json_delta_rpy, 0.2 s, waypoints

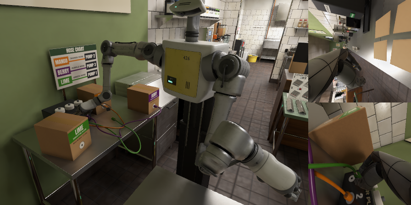R 452 -568 109, 39 -50 -77, 92 22 32, 6, tips 16 35 133, 18 66 135, 7 48 68, -11 47 60. L 294 535 276, -69 14 -71, -19 -98 -1, 14, tips 15 -30 134, 17 -72 135, 7 -47 80, -11 -43 71. Base. Camera 826 560 709, -63 -66 -41, -73 68 2

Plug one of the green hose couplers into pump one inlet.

{"right": {"position": {"x": 38.3, "y": 1.9, "z": -4.3}, "rotation": {"roll": 0.9, "pitch": -2.5, "yaw": 3.0}, "grip": 0.00, "thumb": {"thumb_x": 3.0, "thumb_y": 27.0, "thumb_z": -11.0}, "index": {"index_x": 4.0, "index_y": -26.8, "index_z": -11.5}, "middle": {"middle_x": 0.0, "middle_y": 0.0, "middle_z": -0.1}, "ring": {"ring_x": 0.0, "ring_y": 0.1, "ring_z": 0.0}}, "left": {"position": {"x": -0.1, "y": 0.3, "z": -0.3}, "thumb": {"thumb_x": 0.2, "thumb_y": -0.3, "thumb_z": 0.0}, "index": {"index_x": -0.2, "index_y": -0.2, "index_z": 0.0}, "middle": {"middle_x": -0.1, "middle_y": -0.3, "middle_z": 0.4}, "ring": {"ring_x": 0.0, "ring_y": 0.1, "ring_z": 0.0}}}
